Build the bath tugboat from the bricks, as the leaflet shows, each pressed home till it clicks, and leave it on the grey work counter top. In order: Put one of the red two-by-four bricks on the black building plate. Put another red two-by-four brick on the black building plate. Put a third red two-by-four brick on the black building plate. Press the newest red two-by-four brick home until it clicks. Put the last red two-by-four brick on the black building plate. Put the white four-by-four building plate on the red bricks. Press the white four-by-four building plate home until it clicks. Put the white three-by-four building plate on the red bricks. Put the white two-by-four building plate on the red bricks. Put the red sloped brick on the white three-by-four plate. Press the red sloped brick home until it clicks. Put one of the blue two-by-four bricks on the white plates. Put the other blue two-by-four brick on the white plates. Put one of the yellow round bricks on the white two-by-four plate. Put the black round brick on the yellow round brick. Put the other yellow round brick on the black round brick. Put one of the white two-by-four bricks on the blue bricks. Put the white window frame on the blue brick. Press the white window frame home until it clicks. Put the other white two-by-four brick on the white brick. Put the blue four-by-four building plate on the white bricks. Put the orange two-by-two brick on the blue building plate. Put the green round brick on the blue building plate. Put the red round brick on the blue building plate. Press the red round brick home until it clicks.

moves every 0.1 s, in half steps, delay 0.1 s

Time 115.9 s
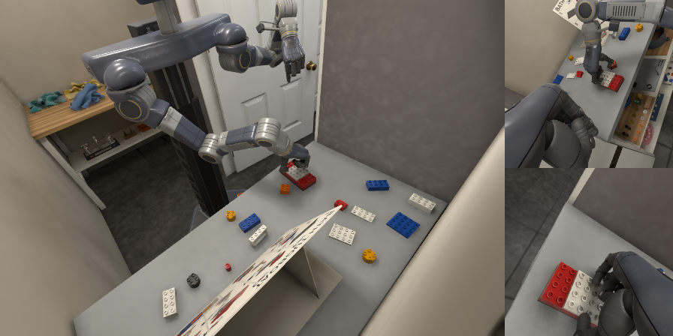C542 R517650410495600498587506549027t516518607i516576608m506544574r490541566l479539559e444635432 L523597480500600500494500600000t521456580i517452625m506457575r490459566l477462559e513599561

R511488457500532494500t501504500i501496500
R516492448500534494500t501505500i501495500
R519494443499534492500i501495500
R520494436496534491500i500497500
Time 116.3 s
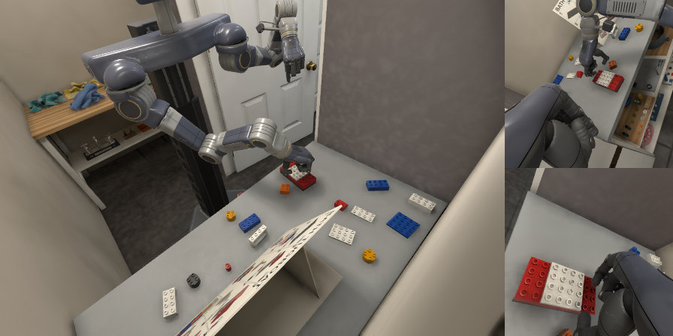C542 R520648401500600498596501527022t517521607i517573608m506544574r490541566l479539559e445635432 L523597480500600500494500600000t521456580i517452625m506457575r490459566l477462559e513599561

R522496429496534491500t500501500
R525500426497534493500t500501500
R526502423495534493500t500500499i500498499e517484489
R526502425495534493500t500504498i501495498m500500498r500500498l500500498
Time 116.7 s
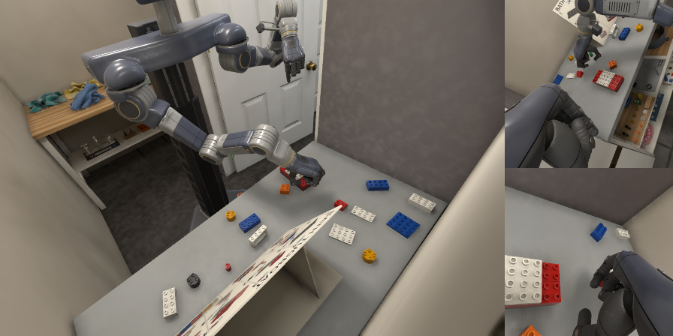C542 R526647385505600496600495501018t517523607i517570608m506544574r490541566l479539559e447633428 L523597480500600500494500600000t521456580i517452625m506457575r490459566l477462559e513599561

R525502426495534493500t500501500i500500501m500499500r500500501l500499500
R523504427493534492500i500502501m500500501r500500501l500500501
R524506430493534492500
R524508435493532494500
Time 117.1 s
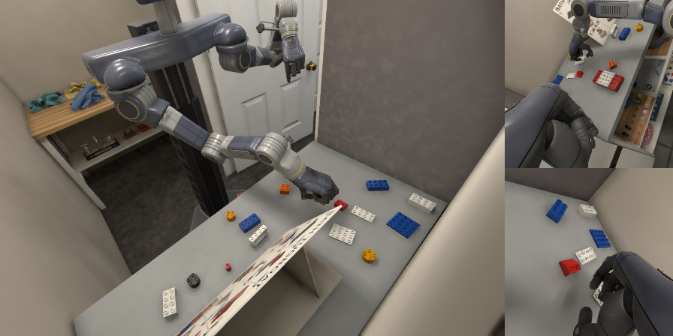C542 R532648368508599490596490475016t517525606i517569608m506543574r490540566l479539559e450629425 L523597480500600500494500600000t521456580i517452625m506457575r490459566l477462559e513599561

R520508441493532494500
R518508448493534494500
R515510456491534495500
R512512465492532497500
